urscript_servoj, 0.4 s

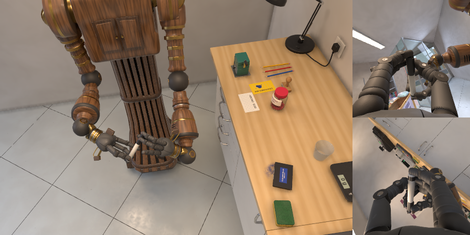R joints 1 -6 103 58 -61 156, 578 -26 156, 57 77 -28, -64 22 -73, 12, tips 0 -15 144, 23 4 144, 0 15 148, -23 77 145. L joints 26 -2 42 126 -107 -50, 542 40 217, -8 -75 66, -85 -30 -44, 11, tips 0 14 144, 23 -5 146, 0 -15 147, -23 -84 143. Torso joints 917. Camera 1206 167 1165, -62 2 -79, 12 99 -7
servoj([0.0092, -0.0972, 1.7944, 1.0036, -1.0733, 2.7156]) # right
rq_move(231) # right
set_thumb([0.000, -0.015, 0.144]) # right
set_index([0.023, 0.004, 0.144]) # right
set_middle([0.000, 0.015, 0.148]) # right
set_ring([-0.023, 0.077, 0.145]) # right
servoj([0.4510, -0.0366, 0.7362, 2.2045, -1.8729, -0.8734]) # left
rq_move(233) # left
set_thumb([0.000, 0.014, 0.144]) # left
set_index([0.023, -0.005, 0.146]) # left
set_middle([0.000, -0.015, 0.147]) # left
set_ring([-0.023, -0.084, 0.143]) # left
set_torso([0.917])

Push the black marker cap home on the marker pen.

servoj([0.0169, -0.1023, 1.7954, 1.0241, -1.0763, 2.7104]) # right
rq_move(255) # right
set_thumb([0.000, -0.006, 0.141]) # right
set_index([0.023, 0.000, 0.143]) # right
set_middle([0.000, 0.003, 0.144]) # right
set_ring([-0.023, 0.078, 0.145]) # right
servoj([0.4461, -0.0383, 0.7311, 2.1913, -1.8603, -0.8757]) # left
rq_move(255) # left
set_thumb([0.000, 0.006, 0.141]) # left
set_index([0.023, 0.001, 0.143]) # left
set_middle([0.000, -0.004, 0.143]) # left
set_ring([-0.023, -0.088, 0.140]) # left
